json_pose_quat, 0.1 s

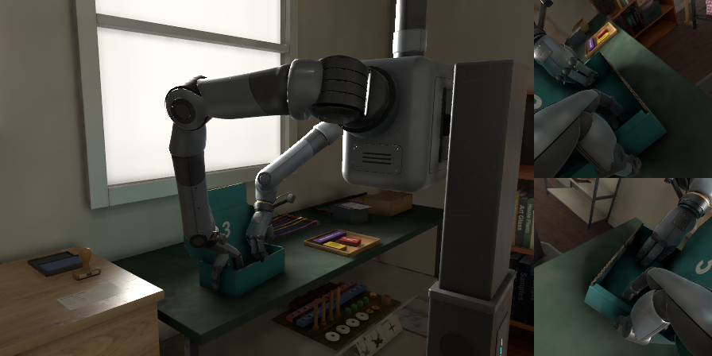R 514 -112 842, -10 -21 -97, -10 97 -20, 4, tips 16 35 122, 24 56 122, 6 56 119, -14 43 53. L 495 92 822, 1 10 -100, -2 100 10, 59, tips 16 -8 123, 27 -85 124, 6 -83 124, -13 -41 65. Base. Camera -290 869 1296, 62 -76 -16, -77 -63 0
{"right": {"position": [0.514, -0.112, 0.842], "rotation": [0.055, 0.046, -0.992, 0.104], "gripper": 0.004, "thumb": [0.016, 0.035, 0.122], "index": [0.024, 0.056, 0.122], "middle": [0.006, 0.056, 0.119], "ring": [-0.014, 0.043, 0.053]}, "left": {"position": [0.495, 0.092, 0.822], "rotation": [0.003, -0.008, 0.999, 0.049], "gripper": 0.059, "thumb": [0.016, -0.008, 0.123], "index": [0.027, -0.085, 0.124], "middle": [0.006, -0.083, 0.124], "ring": [-0.013, -0.041, 0.065]}, "base": [0.000, 0.000, 0.000]}

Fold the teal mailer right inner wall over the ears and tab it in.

{"right": {"position": [0.508, -0.117, 0.820], "rotation": [0.108, 0.042, -0.988, 0.099], "gripper": 0.000, "thumb": [0.021, 0.063, 0.109], "index": [0.023, 0.048, 0.119], "ring": [-0.013, 0.043, 0.056]}, "left": {"position": [0.495, 0.094, 0.809], "rotation": [0.000, -0.006, 0.998, 0.066], "gripper": 0.057, "thumb": [0.017, -0.010, 0.123], "index": [0.027, -0.085, 0.125], "middle": [0.006, -0.083, 0.125]}, "base": [0.000, 0.000, -0.001]}
